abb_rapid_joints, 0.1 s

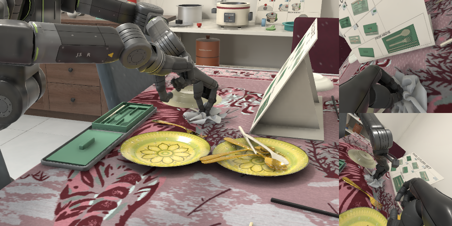R joints 73 80 -78 114 114 -30 -38, 461 -254 887, 21 27 -94, 58 74 34, 9, tips 18 30 106, 18 64 108, 7 44 74, -10 41 66, -22 39 60. L joints 80 8 -94 84 38 -88 100, 542 -26 774, 1 0 -100, -95 -31 0, 0, tips 16 -40 125, 25 -50 126, 6 -45 125, -10 -43 56, -22 -42 51. Torso joints 228. Base. Camera 479 -1302 1197, -3 95 -32, 100 3 -1
T_ROB_R: MoveAbsJ [73.3,80.2,-77.8,114.0,113.8,-30.4,-37.9], vmax, fine, tool0;
T_ROB_R: g_MoveTo 8.5;
T_ROB_R: Set_thumb [17.8,30.2,106.3];
T_ROB_R: Set_index [17.9,63.8,108.2];
T_ROB_R: Set_middle [6.7,43.7,73.9];
T_ROB_R: Set_ring [-10.2,40.5,66.3];
T_ROB_R: Set_little [-21.6,39.1,59.6];
T_ROB_L: MoveAbsJ [80.0,7.6,-93.7,84.0,37.7,-87.6,99.5], vmax, fine, tool0;
T_ROB_L: g_MoveTo 0.0;
T_ROB_L: Set_thumb [16.3,-40.5,125.3];
T_ROB_L: Set_index [24.9,-50.3,125.6];
T_ROB_L: Set_middle [5.7,-45.4,124.9];
T_ROB_L: Set_ring [-10.0,-43.1,55.9];
T_ROB_L: Set_little [-21.7,-41.8,51.2];
Set_torso [227.9];
Set_base [0.0,0.0,0.0];

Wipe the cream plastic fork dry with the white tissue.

T_ROB_R: MoveAbsJ [73.4,80.2,-77.8,114.1,113.7,-30.5,-37.8], vmax, fine, tool0;
T_ROB_R: g_MoveTo 8.2;
T_ROB_R: Set_thumb [18.1,30.1,105.5];
T_ROB_R: Set_index [17.9,63.8,108.1];
T_ROB_R: Set_middle [6.7,43.7,73.4];
T_ROB_R: Set_ring [-10.3,40.5,66.5];
T_ROB_R: Set_little [-21.4,39.2,59.6];
T_ROB_L: MoveAbsJ [80.1,10.4,-93.9,87.7,37.7,-88.2,100.2], vmax, fine, tool0;
T_ROB_L: Set_thumb [16.4,-59.6,118.4];
T_ROB_L: Set_index [21.2,-40.6,121.8];
T_ROB_L: Set_middle [5.2,-39.4,121.0];
T_ROB_L: Set_ring [-10.1,-43.2,55.6];
T_ROB_L: Set_little [-21.2,-41.8,51.5];
Set_base [0.0,-0.1,0.0];
